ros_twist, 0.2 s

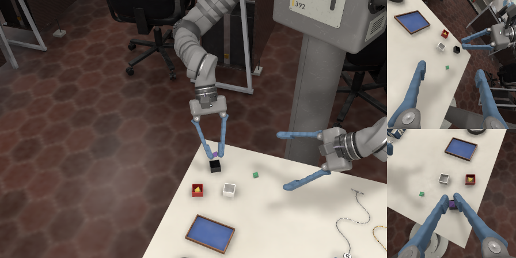R 561 26 73, 33 51 -80, 83 -55 -1, 12. L 485 213 127, 35 -73 -59, -58 -66 47, 124. Camera 1088 570 924, -46 -55 -70, -73 68 -6

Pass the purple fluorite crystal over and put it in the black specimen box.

right_twist: {linear: {x: 0.000, y: 0.000, z: 0.000}, angular: {x: 0.00, y: 0.00, z: 0.00}}
right_gripper: {position: 0.000}
left_twist: {linear: {x: 0.000, y: 0.000, z: 0.000}, angular: {x: 0.00, y: 0.00, z: 0.00}}
left_gripper: {position: 0.124}
